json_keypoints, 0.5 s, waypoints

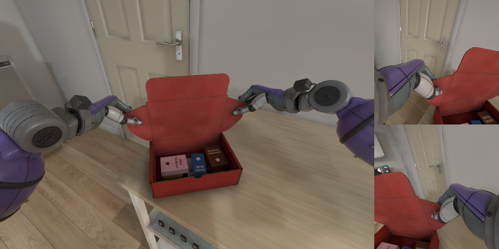R 652 -76 932, -3 74 -67, 96 20 19, 0, tips 16 39 124, 20 51 125, 5 52 125, -12 52 121. L 563 201 932, 41 -62 -67, -90 -39 -19, 0, tips 16 -38 124, 22 -50 125, 5 -50 125, -13 -50 122. Base. Camera 205 12 1196, 80 11 -60, 13 -99 0
{"right": {"points": [654.6, -165.4, 1012.4, 641.9, -78.4, 930.2, 661.1, -74.4, 933.9], "thumb": [15.6, 39.2, 123.7], "index": [19.7, 51.3, 125.4], "middle": [4.6, 51.7, 124.6], "ring": [-12.1, 51.7, 120.9]}, "left": {"points": [514.1, 276.2, 1012.1, 553.9, 197.5, 930.2, 571.9, 205.3, 933.9], "thumb": [15.7, -37.6, 124.2], "index": [21.7, -49.6, 125.4], "middle": [4.8, -49.9, 124.7], "ring": [-12.6, -49.5, 121.9]}, "base": [0.0, 0.0, 0.000]}

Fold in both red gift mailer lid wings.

{"right": {"points": [628.8, -187.1, 1006.2, 644.1, -96.7, 928.2, 663.7, -99.4, 931.5], "thumb": [18.5, 64.6, 112.5], "index": [19.6, 35.0, 118.2], "middle": [4.8, 44.7, 121.1], "ring": [-11.6, 48.4, 119.3]}, "left": {"points": [519.3, 248.9, 1007.0, 575.7, 176.1, 929.5, 591.7, 187.6, 933.0], "thumb": [18.4, -66.2, 111.3], "index": [19.0, -32.9, 117.7], "middle": [4.8, -43.1, 121.1], "ring": [-11.8, -46.2, 120.3]}, "base": [-0.7, 0.3, -0.001]}
